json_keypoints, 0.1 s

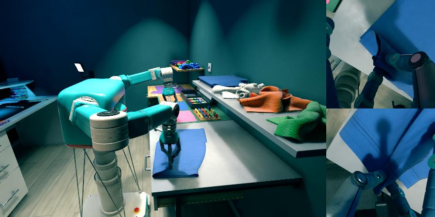R 402 -299 851, -1 1 -100, 100 -4 -1, 2, tips 0 1 121, 85 0 118, 0 16 122, -85 0 118. L 435 124 943, 9 0 -100, 100 -3 9, 0, tips 0 17 122, 76 0 121, 0 4 121, -83 0 119. Base. Camera 369 -940 1298, 2 94 -33, 100 -3 -3
{"right": {"points": [402.9, -300.0, 971.5, 391.2, -298.9, 851.5, 413.2, -299.7, 851.4], "thumb": [0.0, 0.7, 121.1], "index": [84.8, 0.0, 117.7], "middle": [0.0, 16.1, 121.6], "ring": [-84.8, 0.0, 117.6]}, "left": {"points": [424.7, 124.2, 1062.3, 445.0, 123.6, 943.7, 425.1, 124.2, 941.9], "thumb": [0.0, 16.8, 122.0], "index": [75.5, 0.0, 121.5], "middle": [0.0, 4.2, 121.4], "ring": [-82.9, 0.0, 118.9]}, "base": [0.0, 0.0, 0.000]}

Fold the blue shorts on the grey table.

{"right": {"points": [411.5, -300.7, 962.0, 401.1, -299.8, 842.1, 421.1, -300.5, 842.0], "thumb": [0.0, 24.6, 99.1], "index": [85.2, 0.0, 117.6], "middle": [0.0, -20.5, 92.3], "ring": [-85.2, 0.0, 117.6]}, "left": {"points": [439.3, 123.6, 1048.7, 461.8, 122.8, 930.4, 441.9, 123.5, 928.3], "thumb": [0.0, -9.3, 104.0], "index": [75.2, 0.0, 121.6], "middle": [0.0, 36.8, 85.7], "ring": [-84.7, 0.0, 117.7]}, "base": [0.1, 0.0, 0.000]}
